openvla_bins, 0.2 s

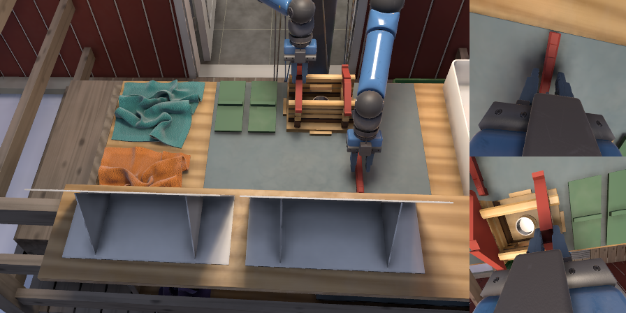R 200 -244 1600, 5 76 64, -99 -2 10, 20. L 375 29 1537, 5 76 65, -99 -2 10, 33. Base. Camera 1366, -7 -56 -82

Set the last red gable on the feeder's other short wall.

128 131 132 128 128 128 0 128 134 137 128 128 128 89 128 128 128
